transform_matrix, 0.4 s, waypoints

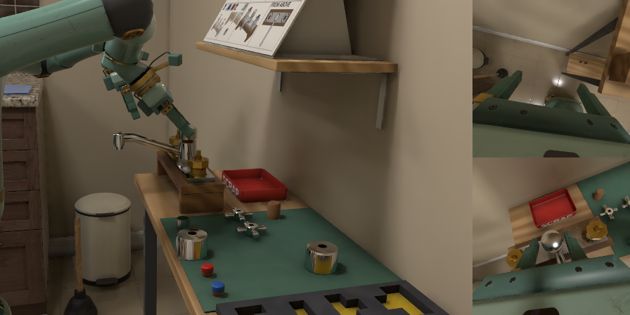R 549 -47 142, 66 -9 -74, -14 -99 0, 51. L 473 309 120, 34 -1 -94, 0 -100 0, 110. Base. Camera 298 -1183 385, 30 92 -25, 95 -30 4
right matrix: 0.736 -0.140 0.662 0.549 -0.103 -0.990 -0.094 -0.047 0.669 0.001 -0.744 0.142; gripper: 0.051
left matrix: 0.940 -0.005 0.342 0.473 -0.003 -1.000 -0.006 0.309 0.342 0.005 -0.940 0.120; gripper: 0.110
base: 0.000 0.000 0.000

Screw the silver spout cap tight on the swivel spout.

right matrix: 0.549 0.681 0.484 0.550 0.513 -0.732 0.448 -0.050 0.659 0.002 -0.752 0.140
left matrix: 0.940 -0.004 0.342 0.473 -0.003 -1.000 -0.004 0.308 0.342 0.002 -0.940 0.120
